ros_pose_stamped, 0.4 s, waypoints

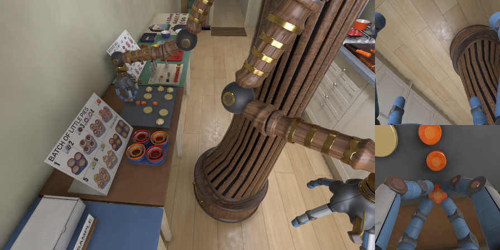R 611 -479 52, 0 0 -100, 99 17 0, 26, tips 0 -22 179, 23 0 179, 0 23 179, -22 0 179. L 110 588 223, 0 0 -100, 97 -25 0, 195, tips 0 110 179, 110 0 179, 0 -110 179, -110 0 179. Base. Camera 580 623 841, -23 -66 -72, -94 34 -1
right_pose: {position: {x: 0.6111, y: -0.4792, z: 0.0520}, orientation: {x: 0.644, y: 0.765, z: 0.001, w: 0.001}}
right_gripper: {position: 0.0258}
right_thumb: {thumb_x: 0.0000, thumb_y: -0.0223, thumb_z: 0.1787}
right_index: {index_x: 0.0231, index_y: -0.0001, index_z: 0.1789}
right_middle: {middle_x: 0.0001, middle_y: 0.0231, middle_z: 0.1789}
right_ring: {ring_x: -0.0224, ring_y: -0.0004, ring_z: 0.1788}
left_pose: {position: {x: 0.1101, y: 0.5884, z: 0.2235}, orientation: {x: 0.791, y: 0.612, z: 0.001, w: 0.000}}
left_gripper: {position: 0.1954}
left_thumb: {thumb_x: 0.0000, thumb_y: 0.1097, thumb_z: 0.1789}
left_index: {index_x: 0.1098, index_y: 0.0000, index_z: 0.1788}
left_middle: {middle_x: 0.0000, middle_y: -0.1098, middle_z: 0.1788}
left_ring: {ring_x: -0.1098, ring_y: 0.0000, ring_z: 0.1788}
base: {forward: 0.0000, left: 0.0000, turn_left: 0.000}

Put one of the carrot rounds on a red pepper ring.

right_pose: {position: {x: 0.6048, y: -0.4238, z: 0.0939}, orientation: {x: 0.644, y: 0.765, z: 0.000, w: -0.001}}
right_gripper: {position: 0.0108}
right_thumb: {thumb_x: 0.0000, thumb_y: -0.0172, thumb_z: 0.1764}
right_index: {index_x: 0.0157, index_y: -0.0001, index_z: 0.1756}
right_middle: {middle_x: 0.0002, middle_y: 0.0157, middle_z: 0.1756}
right_ring: {ring_x: -0.0160, ring_y: -0.0004, ring_z: 0.1756}
left_pose: {position: {x: 0.1096, y: 0.5883, z: 0.2235}, orientation: {x: 0.791, y: 0.612, z: 0.001, w: 0.000}}
